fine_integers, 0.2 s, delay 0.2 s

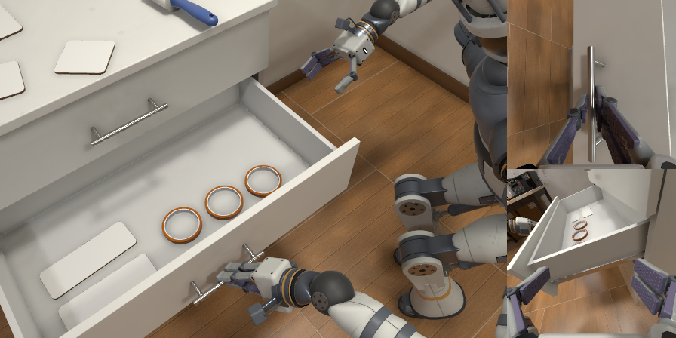R 409 -204 649, 61 64 -47, 56 -77 -32, 120. L 561 285 570, 76 -28 -59, 44 -45 78, 11. Camera 471 608 1355, 8 -60 -80, -99 -12 -1
40902,-20374,64907,-22342,-5028,-11464,11997,56077,28501,57030,20718,10622,8039,1119

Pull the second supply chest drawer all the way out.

40896,-20384,64916,-22344,-5028,-11466,12000,55268,29327,57029,20749,10691,8010,10
